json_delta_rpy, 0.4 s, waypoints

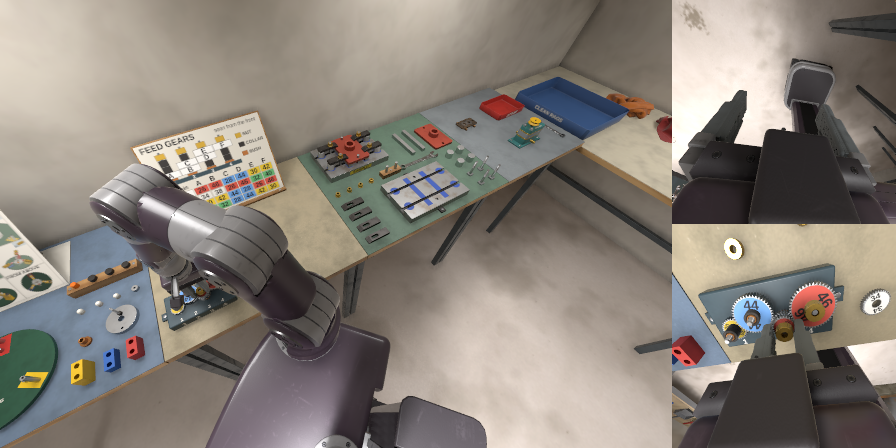R 434 -229 84, 0 0 -100, -68 -73 0, 28. L 357 284 237, 0 0 -100, 0 -100 0, 94. Base. Head -72 54. Camera -35 -69 826, 18 -55 -81, -95 -30 0

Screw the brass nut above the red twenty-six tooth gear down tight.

{"right": {"position": {"x": -0.2, "y": 0.6, "z": -0.7}, "rotation": {"roll": -0.3, "pitch": 0.2, "yaw": 55.4}}, "left": {"position": {"x": 0.1, "y": 0.0, "z": -0.1}}, "base": {"forward": 0.0, "left": -0.2, "turn_left": 0.0}}
